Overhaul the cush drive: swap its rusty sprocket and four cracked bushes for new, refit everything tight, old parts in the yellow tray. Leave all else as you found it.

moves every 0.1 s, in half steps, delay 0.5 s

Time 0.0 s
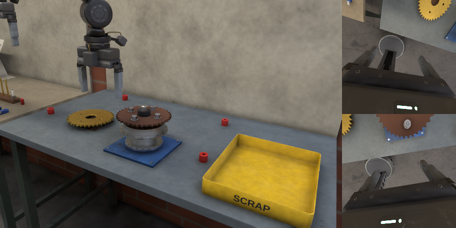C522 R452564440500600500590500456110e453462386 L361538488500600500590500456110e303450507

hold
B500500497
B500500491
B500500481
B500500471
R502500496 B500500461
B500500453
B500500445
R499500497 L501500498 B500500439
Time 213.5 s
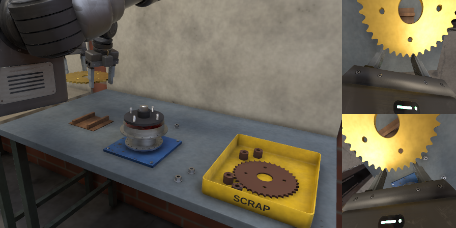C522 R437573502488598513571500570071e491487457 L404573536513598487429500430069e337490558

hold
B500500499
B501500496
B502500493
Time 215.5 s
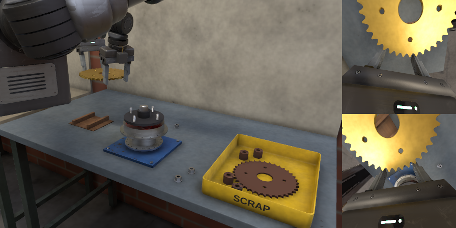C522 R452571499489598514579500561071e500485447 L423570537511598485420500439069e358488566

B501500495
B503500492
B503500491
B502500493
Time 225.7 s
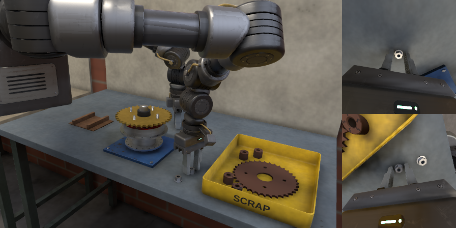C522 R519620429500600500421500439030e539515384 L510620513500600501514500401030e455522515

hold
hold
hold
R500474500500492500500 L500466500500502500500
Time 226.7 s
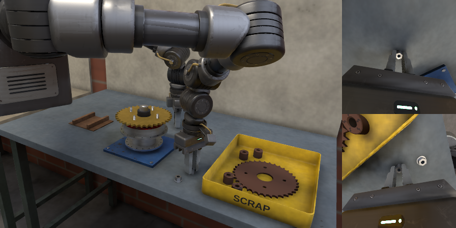C522 R519618429500600500422500437016e539514384 L510618512500600501513501401016e454520516

R507398464500442500500e488424442 L429424434499518502500
R507410464497454501500e486432448 L412456417500518500500
R505430474497466501500e485448460 L405482408499516502500e476460520
R504462486500482500500 L402500404497514501500e486468502
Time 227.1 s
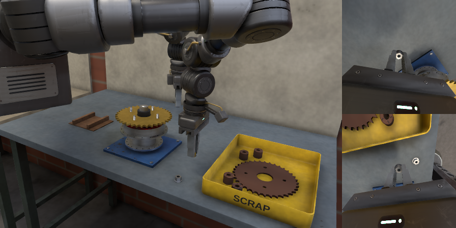C522 R519603429500600500459500409016e539502381 L510593512501600501506501400016e452502520

R503488497500494500500 L405504408498514504500e495480496
L415504419498512504500e503494493
L431502433499510502500e507496488
R500500500 L449502451497506501500e507498488
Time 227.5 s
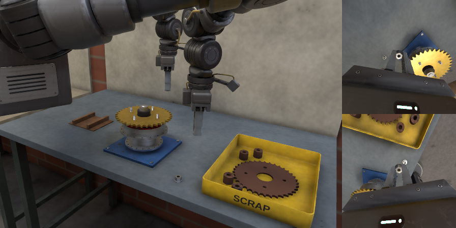C522 R521583422500600501501501400016e537487370 L497576500501600501493501400016e445488527

L464502467499504502500
L480502480
L490502489500502500500
hold
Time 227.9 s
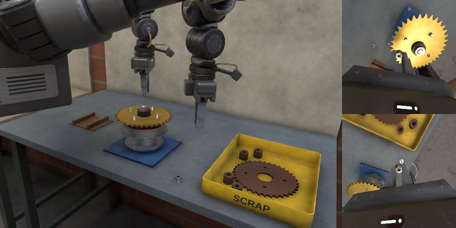C522 R521578421500600500510500400016e536484367 L478576482501600501483501401016e444483527

hold
hold
hold
hold
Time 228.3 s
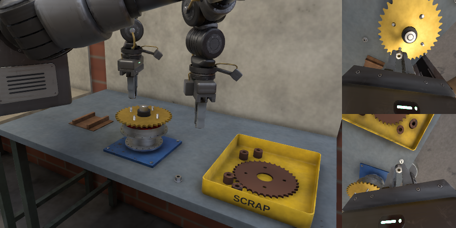C522 R521578421500600500510500400016e536484367 L470577474500600501480501402016e445482524

hold
hold
hold
L498502499
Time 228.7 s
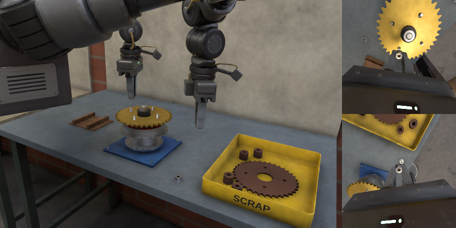C522 R521578421500600500509500400016e536484367 L469577474500600500480500402016e445483524

L498506499
L496510500
L497510501
L497512501
L497512501
L497512501
L500510500
L500512500
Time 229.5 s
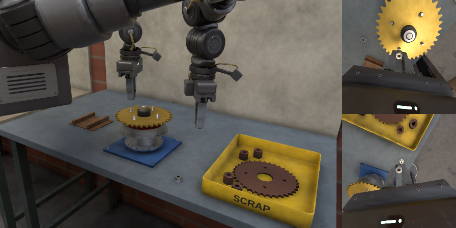C522 R521578421500600500509500400016e536484367 L469578474500600500480500402016e445483524

L500512500
L500512500
L500512500
L500512500
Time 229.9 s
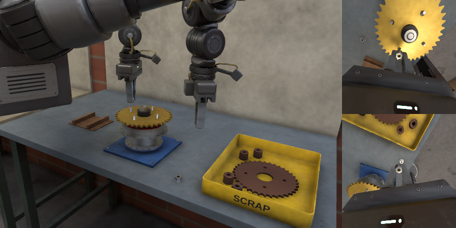C522 R521578421500600500509500400016e536484367 L468580474500600500480500402016e446485525

L500510500
L500510500
L498512499
L500512500
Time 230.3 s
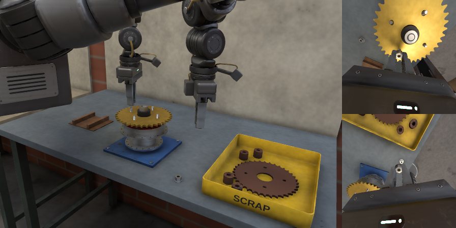C522 R521578421500600500509500400016e536484367 L469583474500600500479500402016e447487524

L500512500
L500510500
hold
L500500500
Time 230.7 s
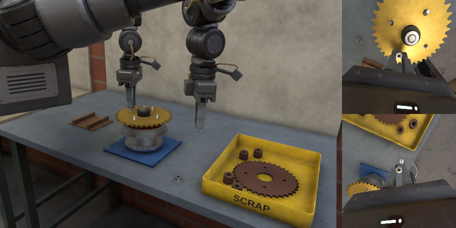C522 R521578421500600500509500400016e536484367 L469585474500600500479500402016e447489524

hold
hold
hold
hold
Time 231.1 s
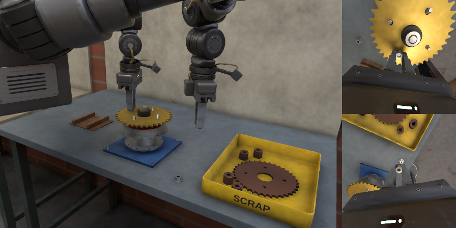C522 R521578421500600500509500400016e536484367 L468588474500600500480500402016e448491524

hold
L500500500500548500500
L500500500499598502500
L500500500499620502500e500486496
L500500500500620500500
L500500500498620499500e499484493
L500500500500620500500
L500500500500620500500
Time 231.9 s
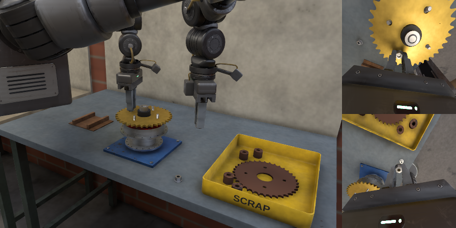C522 R521578421500600500509500400016e536484367 L468588474500600500468500405016e448491524

L500500500500622500500e500482491
L500500500500620500500
L500500500500620500500
L500500500498622499500e499484493
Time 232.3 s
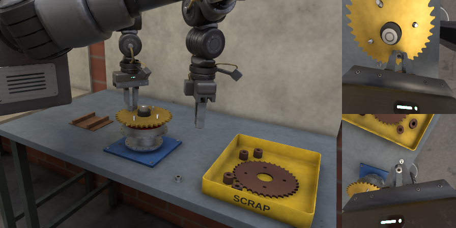C522 R521578421500600500509500400016e536484367 L468588474500600500407500463016e448488523

L500500500498622499500
L500500500500620500500
L500500500500620500500e499482487
L500500500498620499500
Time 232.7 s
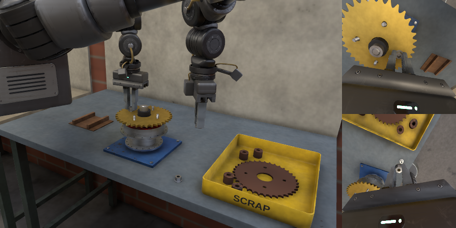C522 R521578421500600500509500400016e536484367 L468588474500600500412500547016e448485521

L501500498498622499500
L503500499500620500500e501484487
L503500499500620500500
L503500499498620499500
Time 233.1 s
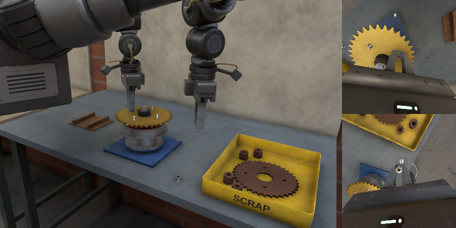C522 R521578421500600500509500400016e536484367 L468588474500600500480500598016e448482520

L501500498498622499500e499484488
L501500498500622500500
L501500498500622500500
L501500498498620499500e498482484
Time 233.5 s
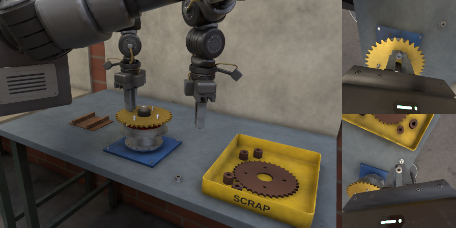C522 R521578421500600500509500400016e536484367 L468588474500600500562500579016e448478517

L501500498498620499500
L501500498500622500500
L501500498500614500510
L501500498500574500500
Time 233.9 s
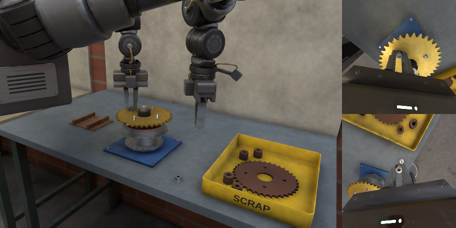C522 R521578421500600500509500400016e536484367 L468588474500600500600500503016e448475514

hold
L500500500500504500500
L499500502500492500500
L497500501500450500500
